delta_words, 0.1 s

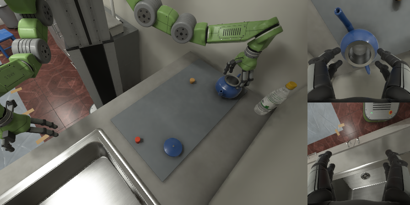R -429 566 203, 0 100 0, 91 0 40, 126, tips 18 -74 147, 18 74 147, -18 74 147, -18 -74 147. L 440 534 519, 3 100 -1, -31 2 95, 88, tips 19 52 147, 18 -52 147, -18 -52 147, -18 53 147. Base. Camera 652, 4 83 56, 100 -5 0

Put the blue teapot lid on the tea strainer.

R right 0 tipaway 0 L up 16 open 1t500500500i500500500m500500500r500500500 B500500500
